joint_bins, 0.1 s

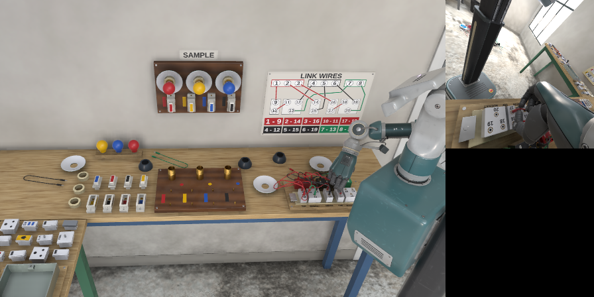R joints 31 80 -53 116 -66 69 92, 323 -239 918, -1 5 -100, -33 94 5, 0, tips 18 36 106, 18 59 108, 6 43 74, -10 40 66, -21 39 59. Torso joints 752. Base. Camera -174 772 1916, 59 -51 -63, -63 -77 3

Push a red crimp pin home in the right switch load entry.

128 128 128 128 128 128 128 1 127 130 128 128 126 128 128 128 128 128 128 128 128 128 128 128 128 128 128
